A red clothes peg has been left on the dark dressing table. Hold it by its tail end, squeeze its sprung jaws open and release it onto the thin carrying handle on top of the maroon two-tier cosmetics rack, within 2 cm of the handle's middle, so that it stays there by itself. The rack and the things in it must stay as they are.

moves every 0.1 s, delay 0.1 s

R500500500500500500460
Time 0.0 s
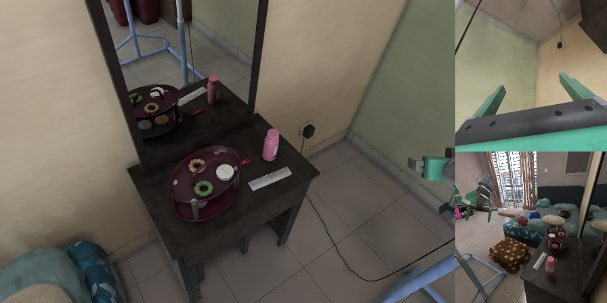C549 R628634355537564568407526526110e661611250

R499499500500502501460
R497498501499506504460
R494497502499510506460
R492496502499513508471
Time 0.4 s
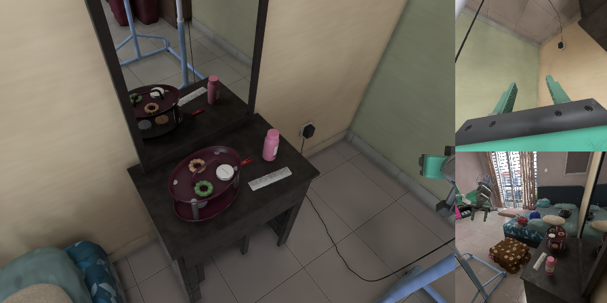C549 R627634355538566565408523531049e660611251

R491495501498514509500
R491495502498515510500
R491495502498516510500
R490495502498516510500
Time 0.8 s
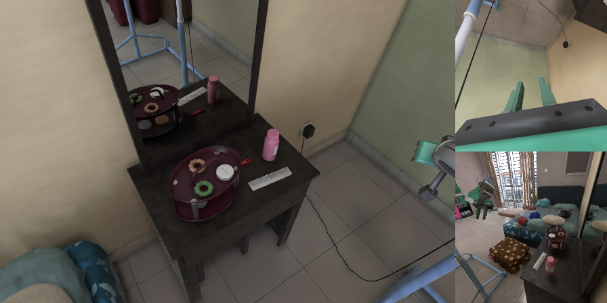C549 R623632356542572555414511550030e654610259

R490495502498516510500
R490495502498516510500
R490495502498516510500
R490495502498516510500
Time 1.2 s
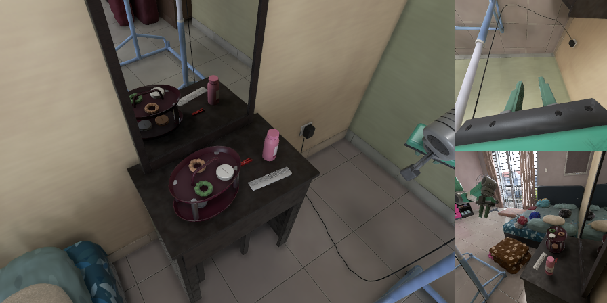C549 R619629357542580543428501570030e648607267

R490496501498516510500
R489495502499516511500
R489495502499516510500
R489494502498516510500
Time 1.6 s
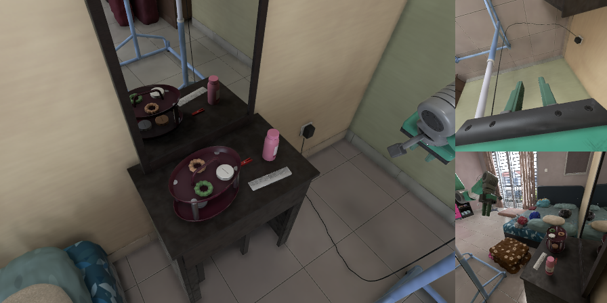C549 R614627358538587531448492585030e642604273

R489495502498515510500
R489495502498515511500
R488495502498516510500
R488495503498516510500
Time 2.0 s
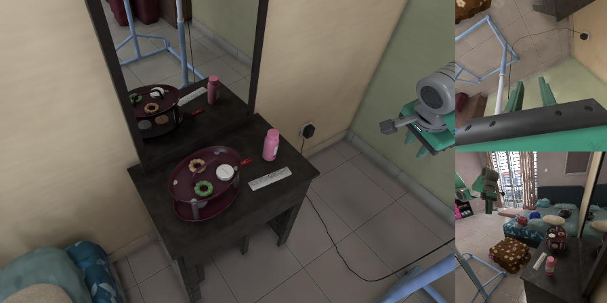C549 R609625358530593521470489595030e638601278

R488494502498516510500e484492504
R489494502499516510500e480492500
R487494502499515510500e482492500
R489495503498515510500e485492502
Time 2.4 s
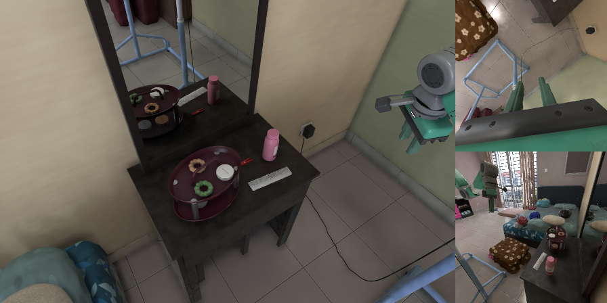C549 R604623359520597513496488599030e631597281

R488495503498516510500e487492503
R488494503498516510500
R488493503499516510500
R488494503499516510500
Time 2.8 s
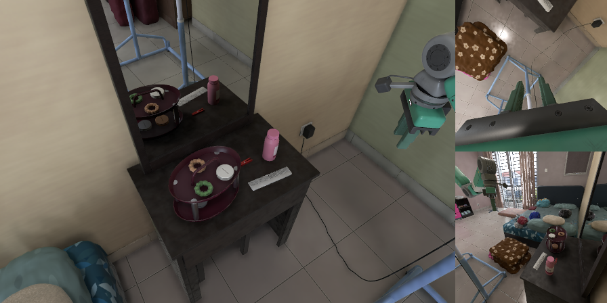C549 R599620361507600506521492597030e625594282

R487494503499516511500
R488494504498516510500
R488494504498515510500
R487493504499515510500
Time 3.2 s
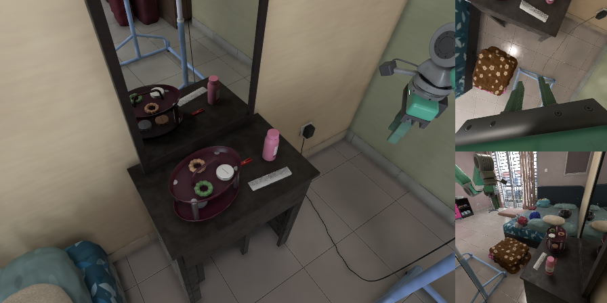C549 R593618362493600504544499590030e622592283

R491495503499512508500
hold
hold
R499500500500501501500
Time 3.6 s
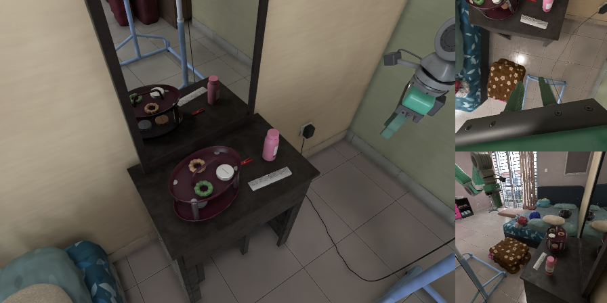C549 R590616363485599505556505583030e620590283

R495497501499506504500
R490494502499512507500
R488493504499515509500
R488494504499516510500
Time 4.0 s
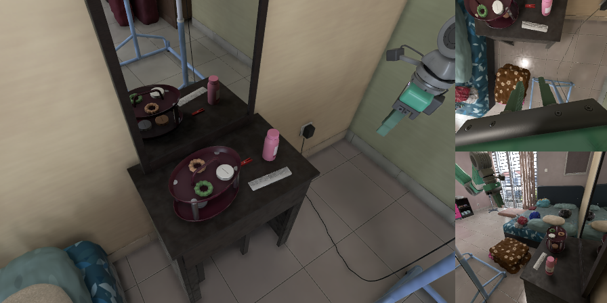C549 R588614364478597506565510575030e619590283

R488494504498516511500
R487493505498516511500e491497494
R488493505499516510500e491497493
R488493505499516510500
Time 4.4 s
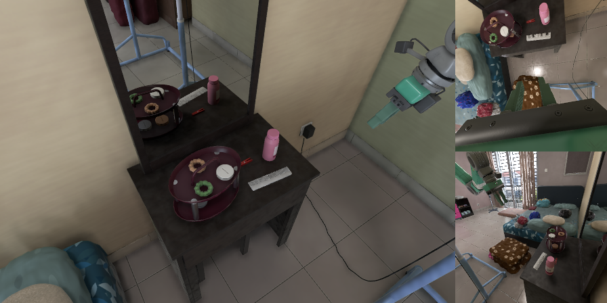C549 R582612366465593510579523557030e616589281

R489493505498516510500
R488492505498516510500
R488493505499516510500
R489493505499515510500
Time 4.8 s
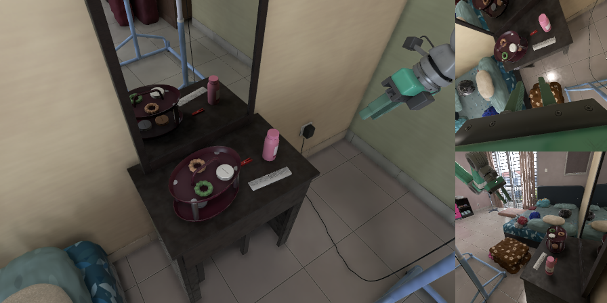C549 R578609368456588517585535539030e613588278

R489493506499516510500
R489492506499516510500
R488492505499515511500
R489492506499515510500
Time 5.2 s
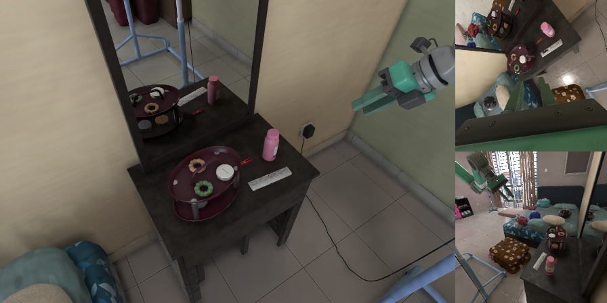C549 R572605371448580528585550515030e611588274

R490493506498516510500e491497488
R490493506498516510500
R490493505499516510500
R490492506499516510500
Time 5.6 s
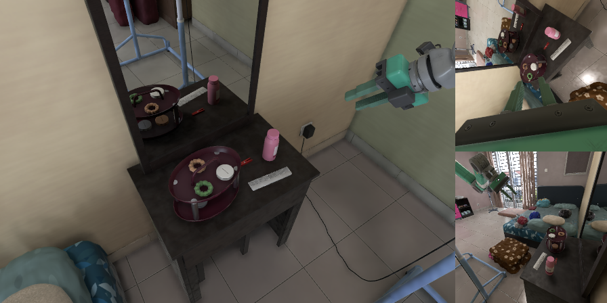C549 R568602373444573539578563494030e608587270

R490492505499516510500
R490492506499516510500
R490493505498516510500
R491493506498516510500
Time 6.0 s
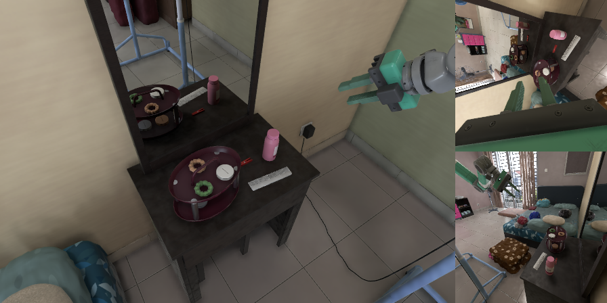C549 R564599376444565551563573476030e605586264

R491493505499515510500
R492494505499514509500
R494495504499511507500
R495496503500508505500
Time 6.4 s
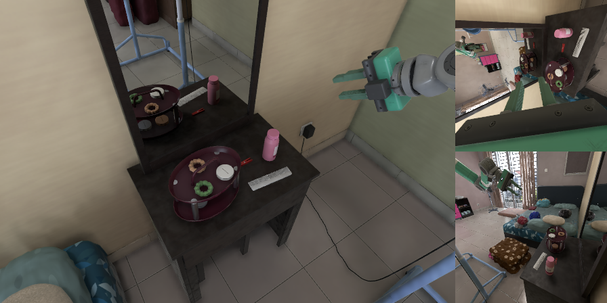C549 R560596378447559561546580462030e602584260

R497497501
R500499500500502501500
hold
hold
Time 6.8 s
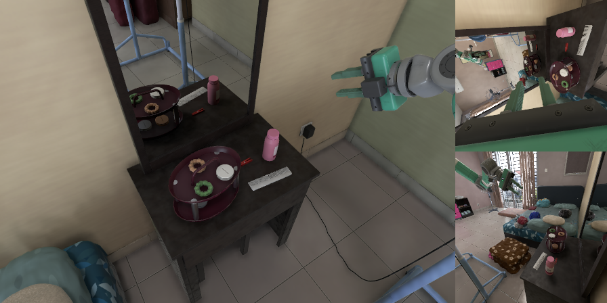C549 R559595379449557564540582459030e600583258

hold
B503500500
B511500500
B523500500
B535500499
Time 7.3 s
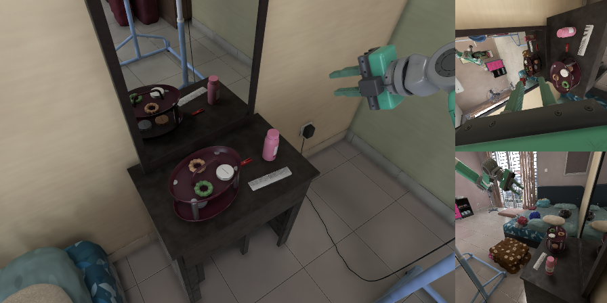C549 R558595381449557564540582459030e599583259

B546500499
B554500499
R499500501 B560500499
B564500499
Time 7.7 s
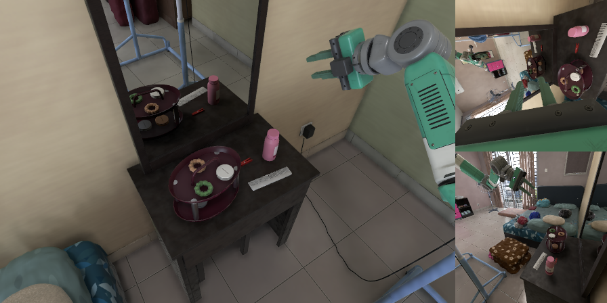C549 R547595399449557565540582459030e589583275

B565500499
B564500499
B559501499
B554501500
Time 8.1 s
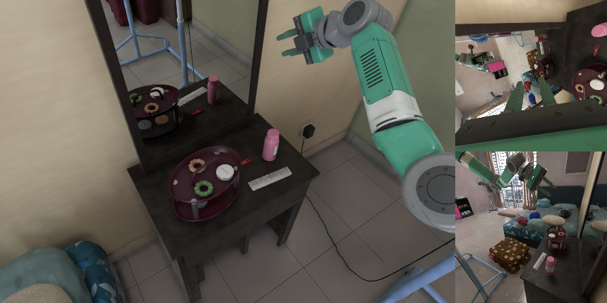C549 R532595423449557565540582459030e575583299

B545500500
B536500499
B522500499
hold
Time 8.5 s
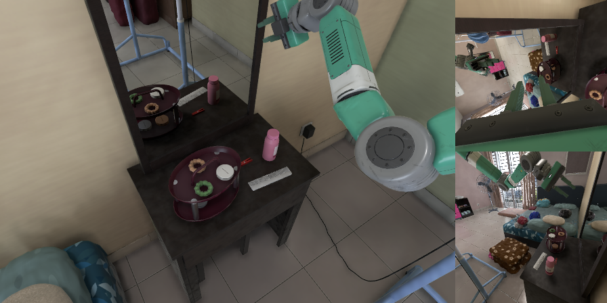C549 R522595439449557565540582459030e563583317

hold
hold
hold
hold
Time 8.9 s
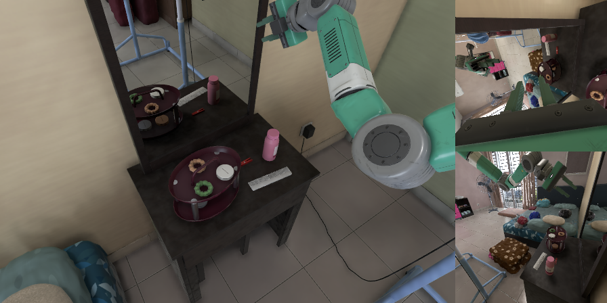C549 R522595439450557565540582459030e563583318

hold
R500501500
R500503500e500503500
R500507500e500507500
R500510500e500511500
R500513500e500513500
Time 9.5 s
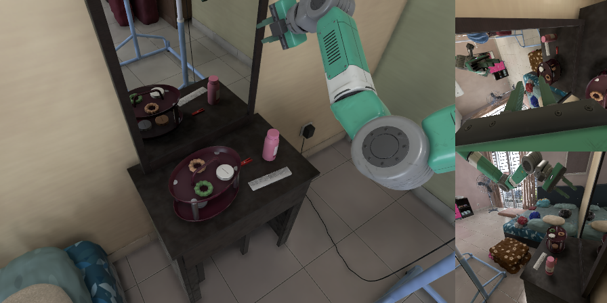C549 R522597440450557565540582459030e563584318

R500516500e499516500
R500519500e499519500
R500522500e500522500
R500524500e501523500
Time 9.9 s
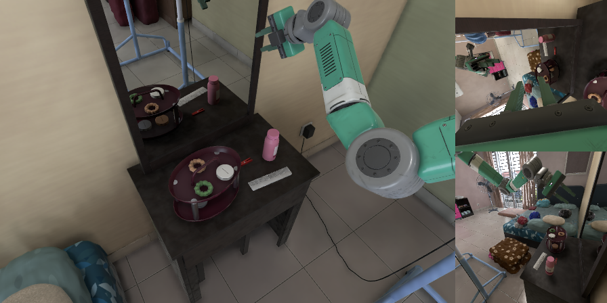C549 R522604440450557565540582459030e562591318

R500526500e502524499
R500526500e502524500
R500522500e500522500
R499521500e500521500
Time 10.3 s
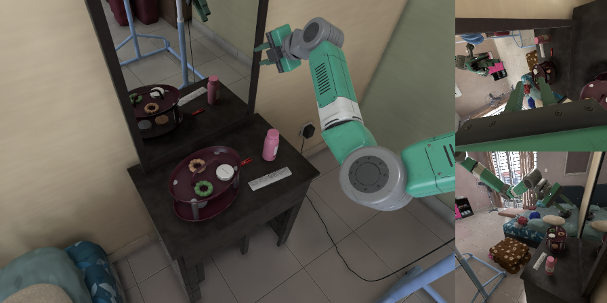C549 R522615440450557565540582459030e563602318

R500521500e500521500
R500521500e500521500
R500521500e500521500
R500520499e500520500
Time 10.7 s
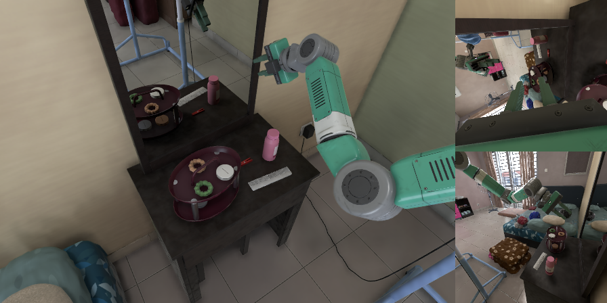C549 R522624440450557565540582459030e563611318

R500519500e500520500
R500521500e500521500
R500521500e499521500
R500521500e500521500
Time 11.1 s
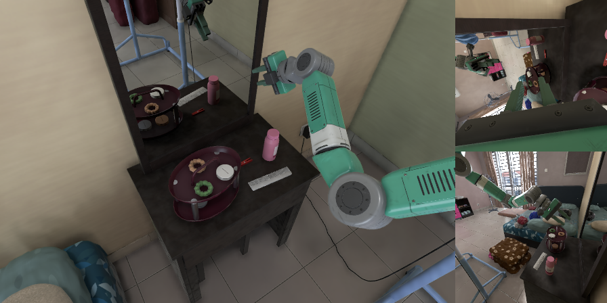C549 R522633440450557565540582459030e563620318

R500520500e500521500
R500520500e500521500
R500520500e499520500
R500522500e500521500
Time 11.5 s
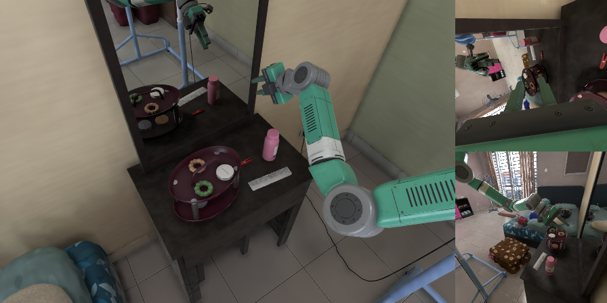C549 R522642440450557565540582459030e563629318

R500522500e500522500
R500522500e500522500
R500520500e500521500
R500520500e500520500
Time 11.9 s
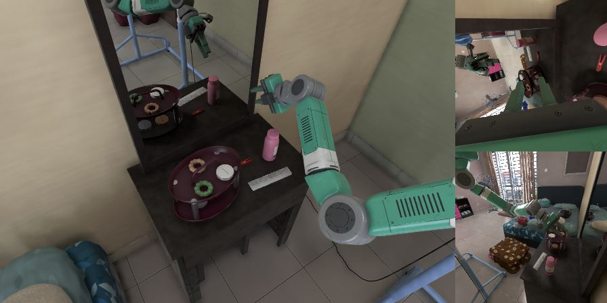C549 R522652440450557565540582459030e563638318

R500521500e500520500
R500521500e500521500
R500521500e500522500
R500521500e500522500
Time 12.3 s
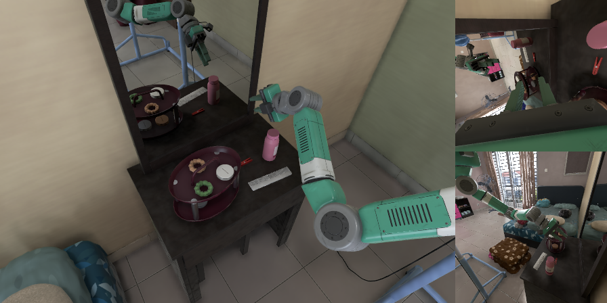C549 R522661440450557565540582459030e563647318

R500522500e500522500
R500521500e500521500
R500520500e500520500
R500520500e500520500
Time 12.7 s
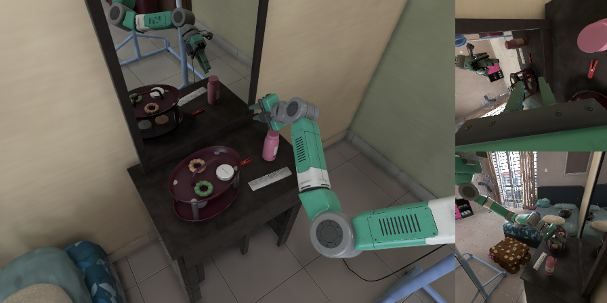C549 R522670440450557565540582459030e563657318

R500521500e500521500
R500521500e500521500
R500520500e500521500
R500520500e500520500
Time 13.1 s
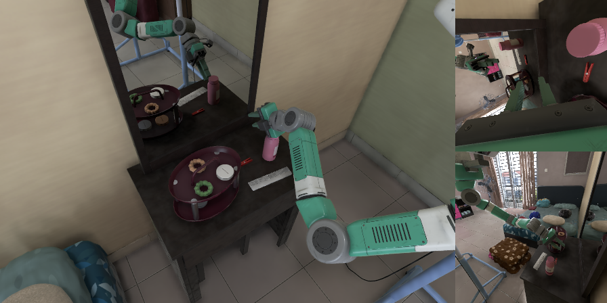C549 R522679440450557565540582459030e563666318

R500520500e500520500
R500521500e500520500
R500520500e500520500
R500518500e499519500
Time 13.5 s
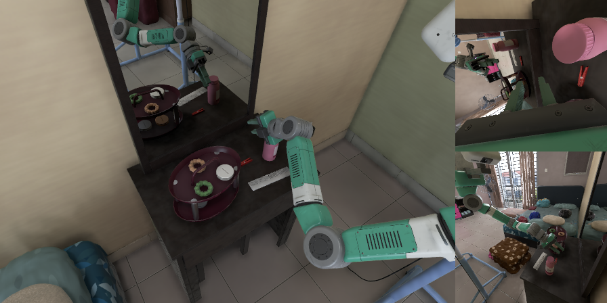C549 R522688440450557565540582459030e563675318

R500514500e498518500
R500511500e498514500
R500508500e499509500
Re500504500
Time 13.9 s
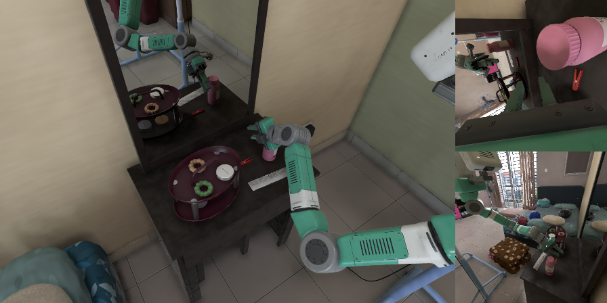C549 R522694440449557565540582459030e562682318

R500502500
hold
hold
hold
R499500499497499498500
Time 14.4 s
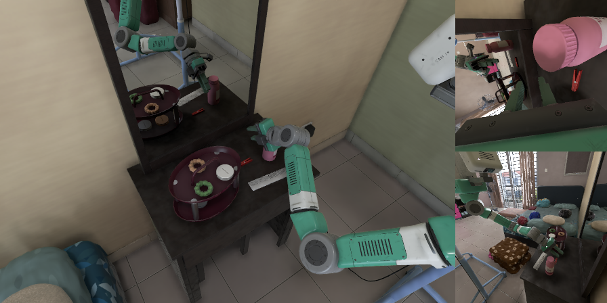C549 R522695440450557565540582459030e562683318

R498500497493499495500
R498502498490499492500
R499504497488498491500
R501507498486499490500
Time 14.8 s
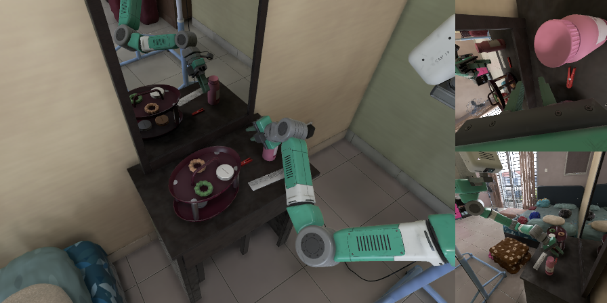C549 R522696439454568557547573451030e559679321

R502510497485499490500
R502510497485499489500
R503509496485498489500
R502509496485498489500
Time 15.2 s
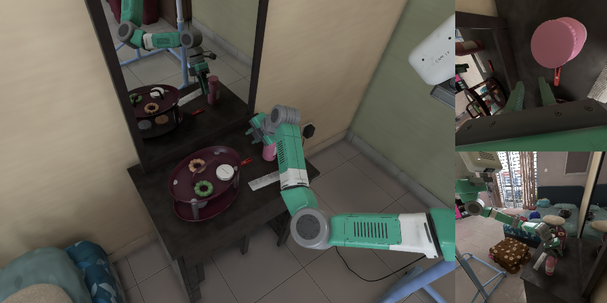C549 R522699438463583542557556440030e556671329

R502509497485499489500
R502509497485499490500
R503508496486499490500
R503508496486499489500
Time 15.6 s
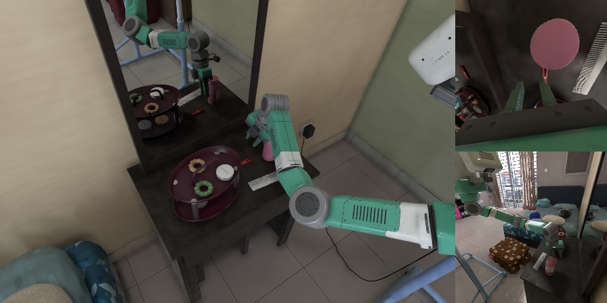C549 R523703436478596519566529430030e555663340

R503508496485498489500
R502507497486498491500
R503506497488499492500
R502506497490499493500
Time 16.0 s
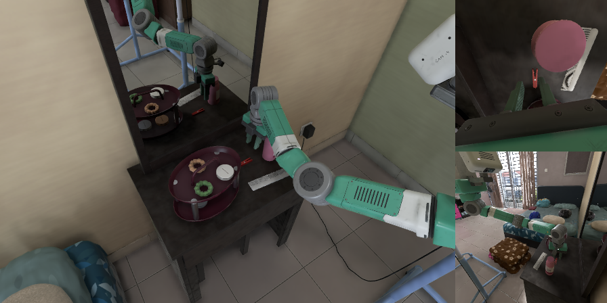C549 R524707434493600498570503428030e558654353

R501505498493500495500
hold
R500501499
hold
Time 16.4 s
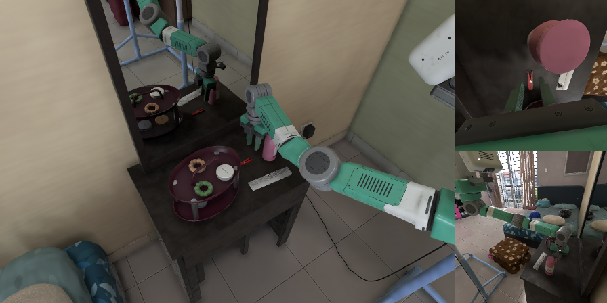C549 R525708434499599489570493429030e562649361

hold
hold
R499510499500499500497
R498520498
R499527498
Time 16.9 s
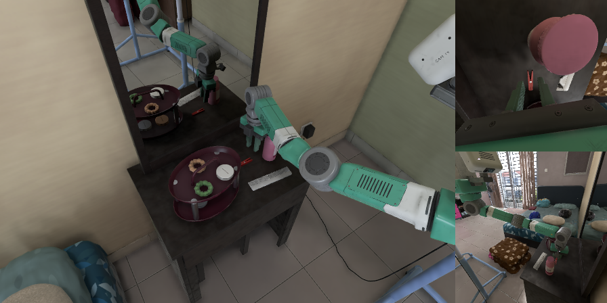C549 R525711433499599489570493429027e562650361

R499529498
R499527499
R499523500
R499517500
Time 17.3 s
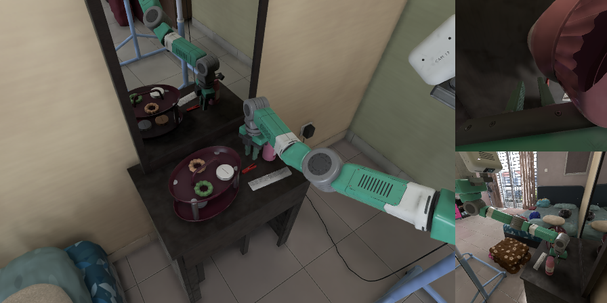C549 R524723433499599489570493429027e565653363

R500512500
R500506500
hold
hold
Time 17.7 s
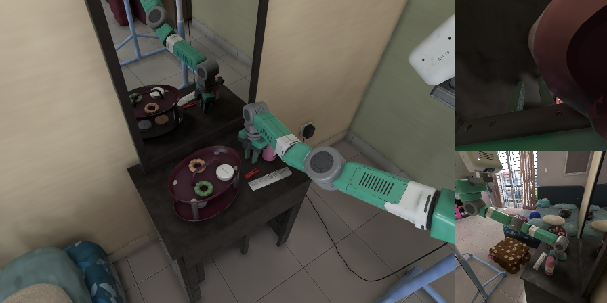C549 R524727433499599489570493429027e567653365

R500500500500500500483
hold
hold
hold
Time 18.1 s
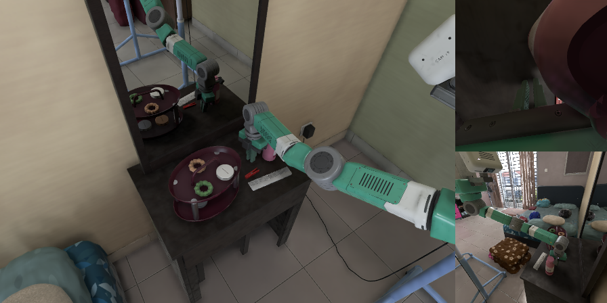C549 R524727433499599489570493429010e567653365

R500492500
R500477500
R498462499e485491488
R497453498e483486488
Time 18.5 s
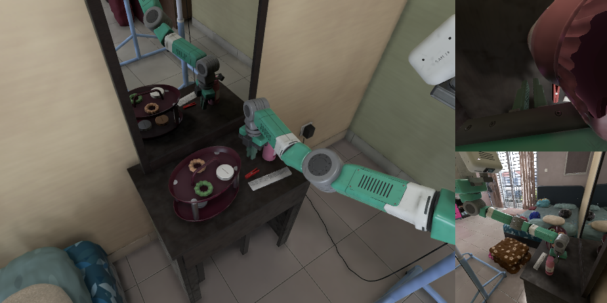C549 R524721433499599490570493429010e565653363

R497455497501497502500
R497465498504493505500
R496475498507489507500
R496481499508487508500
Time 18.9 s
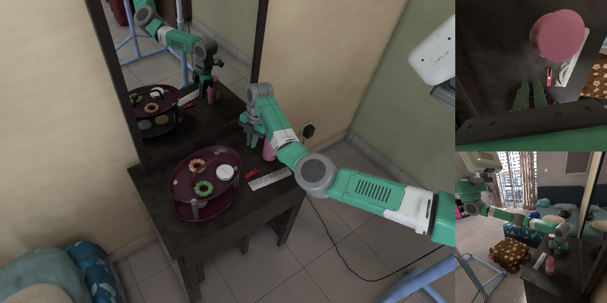C549 R523703432494600494575500434010e558650356

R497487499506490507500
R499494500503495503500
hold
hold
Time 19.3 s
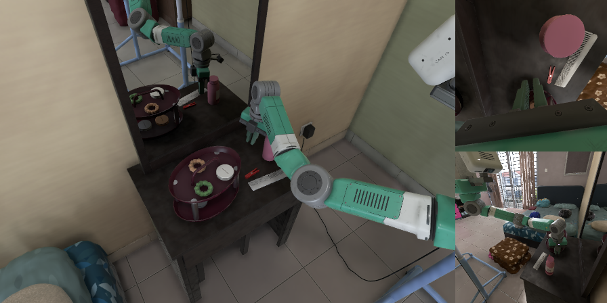C549 R522699432487599500582511444010e555653350

hold
R506502492500504501516
R511504485500509502500
R514512479499512502500
